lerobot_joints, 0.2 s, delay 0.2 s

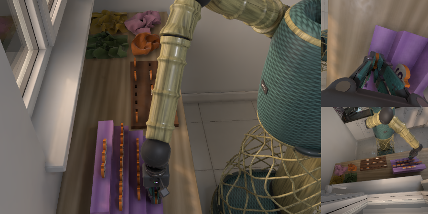R joints 125 -19 42 91 -38 -42 162, 622 288 56, 0 -1 -100, 100 -3 0, 7. Torso joints 665. Camera 669 877 1026, -7 -72 -69, -100 9 1
{"j1.pos": 124.6, "j2.pos": -19.3, "j3.pos": 42.2, "j4.pos": 90.6, "j5.pos": -38.3, "j6.pos": -42.4, "j7.pos": 161.9, "grip.pos": 7, "t1.pos": 664.6}

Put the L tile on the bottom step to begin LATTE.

{"j1.pos": 124.5, "j2.pos": -19.5, "j3.pos": 42.0, "j4.pos": 90.6, "j5.pos": -38.3, "j6.pos": -42.2, "j7.pos": 161.9, "grip.pos": 0, "t1.pos": 664.6}
